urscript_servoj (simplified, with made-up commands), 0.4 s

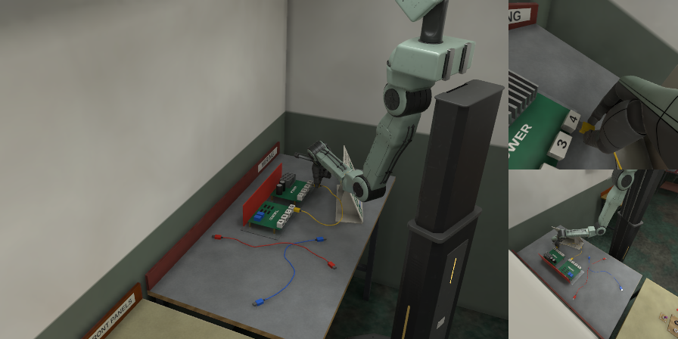R joints 14 12 84 -29 -72 60, 606 -218 59, 7 3 -100, 34 -94 0, 2, tips 18 42 149, 21 73 151, 8 54 76, -13 51 68. Torso joints 765. Base. Camera -716 1316 1221, 67 -57 -48, -66 -75 -1
servoj([0.2510, 0.2113, 1.4615, -0.5061, -1.2625, 1.0515])
rq_move(250)
set_thumb([0.018, 0.042, 0.149])
set_index([0.021, 0.073, 0.151])
set_middle([0.008, 0.054, 0.076])
set_ring([-0.013, 0.051, 0.068])
set_torso([0.765])
set_base([0.000, 0.000, 0.0000])

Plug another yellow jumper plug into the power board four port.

servoj([0.2389, 0.2150, 1.4496, -0.5106, -1.2597, 1.0662])
rq_move(255)
set_thumb([0.022, 0.062, 0.143])
set_index([0.024, 0.053, 0.144])
set_middle([0.008, 0.053, 0.077])
set_base([0.000, 0.000, -0.0001])
